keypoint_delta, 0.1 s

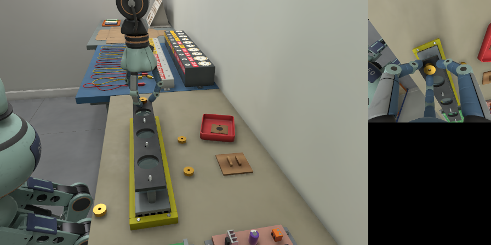R -115 313 637, 0 100 0, 75 0 -66, 34, tips 0 -25 147, 21 12 147, -21 13 146. Base. Camera 414, 1 52 85, 100 -1 0

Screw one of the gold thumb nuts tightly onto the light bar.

R499500501486501474519500521t500499500i501501500m499501500 B500500500
